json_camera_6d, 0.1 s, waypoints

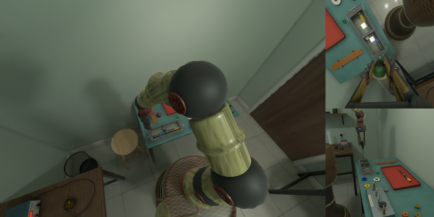R -97 114 852, 1 54 84, -15 83 -54, 31. Base. Camera 1745, 0 -55 -83
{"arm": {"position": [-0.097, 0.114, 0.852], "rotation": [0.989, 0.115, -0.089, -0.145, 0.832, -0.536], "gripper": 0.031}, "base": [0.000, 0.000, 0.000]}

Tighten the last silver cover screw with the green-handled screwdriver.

{"arm": {"position": [-0.099, 0.110, 0.856], "rotation": [0.816, -0.487, 0.310, 0.578, 0.687, -0.440], "gripper": 0.001}, "base": [0.001, 0.000, 0.000]}
